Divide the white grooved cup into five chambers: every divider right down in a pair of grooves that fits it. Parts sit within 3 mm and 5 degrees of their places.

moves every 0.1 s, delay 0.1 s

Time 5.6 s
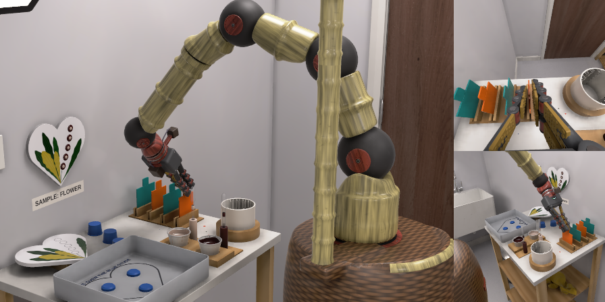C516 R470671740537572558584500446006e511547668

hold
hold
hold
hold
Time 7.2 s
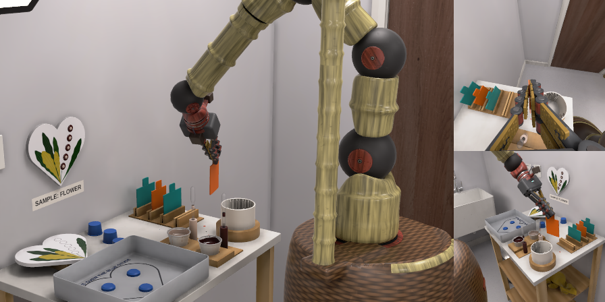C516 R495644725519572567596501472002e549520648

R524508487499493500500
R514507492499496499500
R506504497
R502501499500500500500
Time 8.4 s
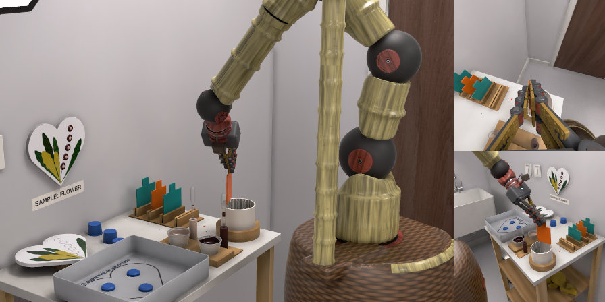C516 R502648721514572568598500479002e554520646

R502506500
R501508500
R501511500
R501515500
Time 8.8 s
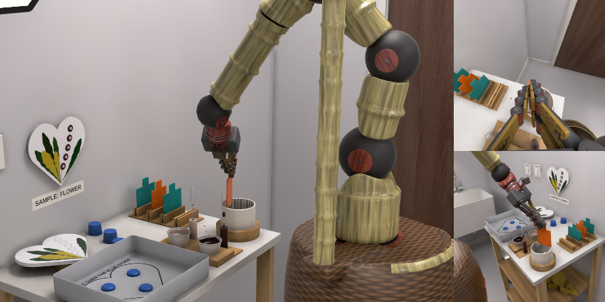C516 R502652722514572568598500479002e552521647

R502521500
R502526500
R502528500
R502529500
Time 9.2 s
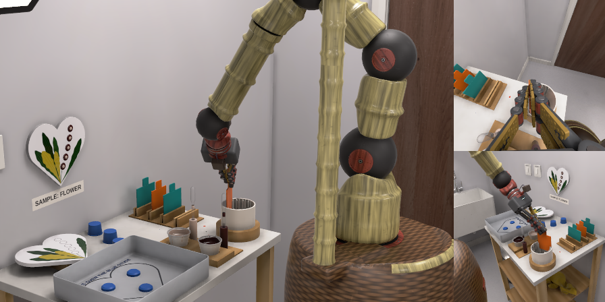C516 R501661722514572568598500479002e546526650

R502528500
R502524500
R502519500
R502514500
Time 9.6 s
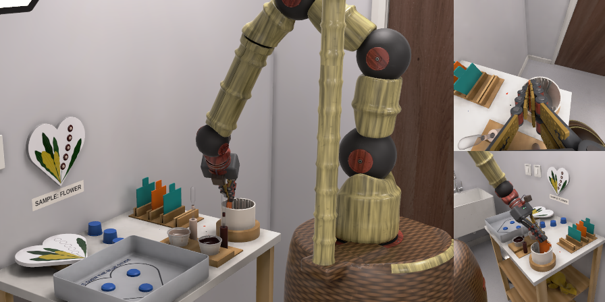C516 R501670722514572568598500479002e540531652

R502509500
hold
hold
R502503499
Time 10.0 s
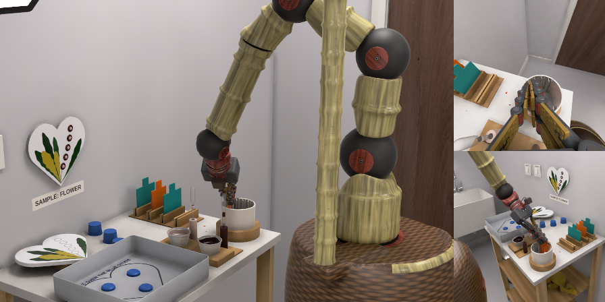C516 R501671722514572568598500479002e539532653

R502500499499500500510
hold
R502499499
R502499499499500501500
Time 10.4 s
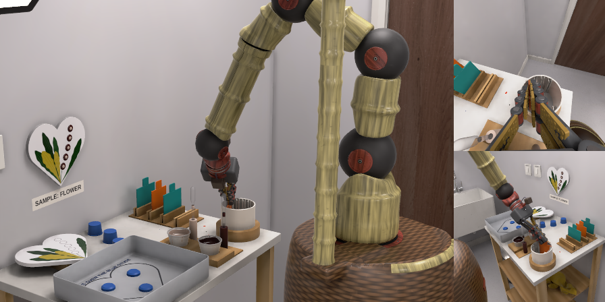C516 R501671722515572568598500479007e539532653

R502498500499500501505
R502498500500500501494
hold
R501499500500500500500
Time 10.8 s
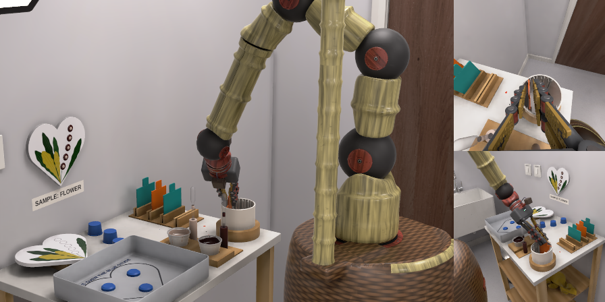C516 R501671722514572568598500479010e540531653

hold
hold
hold
R502493499
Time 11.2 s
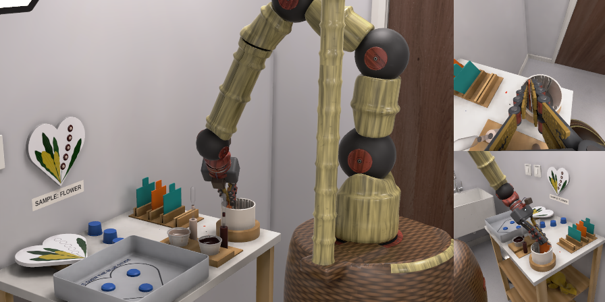C516 R501671722514572567598500479007e540531653

R502488499500500500523
R500479500
R497474503500501500500
R488474509500504500500
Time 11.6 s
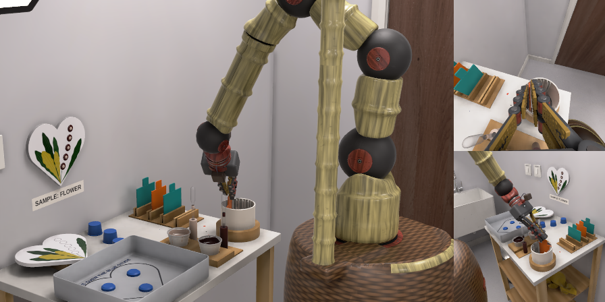C516 R501664722514572568598500479012e544527651

R476480516500507500500
R465488522500509500500
R460494525500510500500
R459498526501510500500
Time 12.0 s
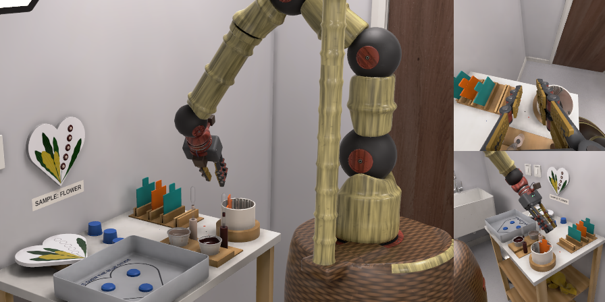C516 R489659729521573565595500469030e537528654

R460499526501510500500
R460500526501510500500
R461500525501510501500
R466501522501509501500
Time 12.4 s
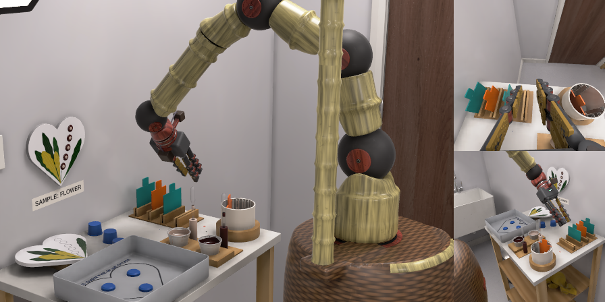C516 R469659741533572561588499452030e517540665

R472500518501507501500
R482499512501504501500
R490498507501502501500
R496497502
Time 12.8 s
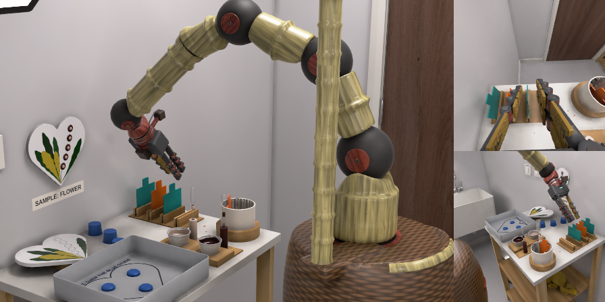C516 R460660747538572558584500445030e509546669

R500498500500500500500
hold
hold
R501503500500500500487
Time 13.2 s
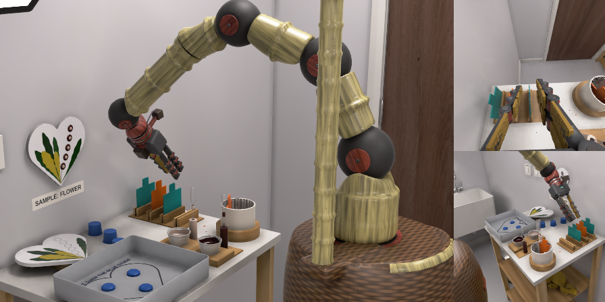C516 R459660747538572558584500445030e509547669

R501508500
R501515500
R501519500501499501500
R502519500
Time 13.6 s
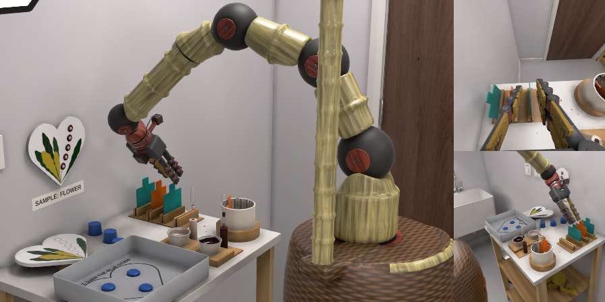C516 R459666748538572558584500445028e506550671

R502514499500500500484
R501508500500500500500
R501505500
hold
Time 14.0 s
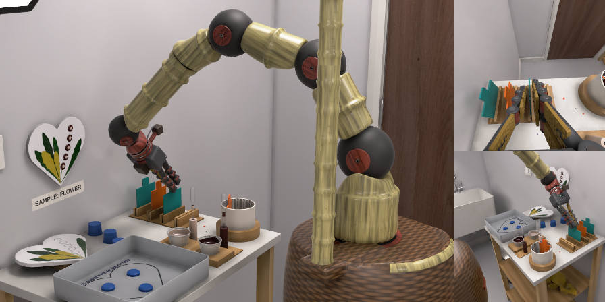C516 R459671748538571559584500446012e505553671

R502499499
R502498499500500500488
hold
hold
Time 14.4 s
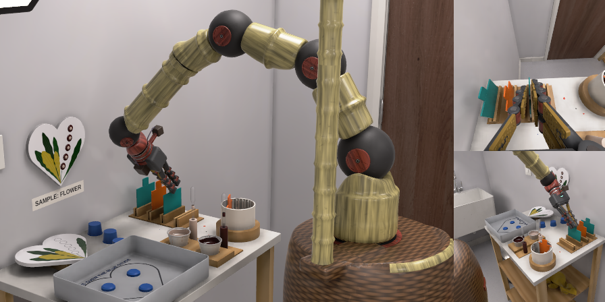C516 R459671747538571559584500446003e505553671

hold
hold
hold
hold
